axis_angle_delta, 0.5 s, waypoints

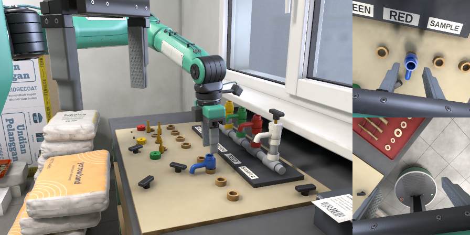R 558 -38 344, 0 0 -100, 0 -100 0, 110. L 519 437 94, 3 3 -100, 65 -76 0, 44. Base. Camera 760 -305 403, -40 87 -28, 91 41 -2

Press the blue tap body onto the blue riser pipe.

right position: 0.0 0.0 0.0
left position: 0.0 -0.1 -1.3; rotation: 0.65 -0.58 -0.49 1.1
base: 0.0 0.0 0.0
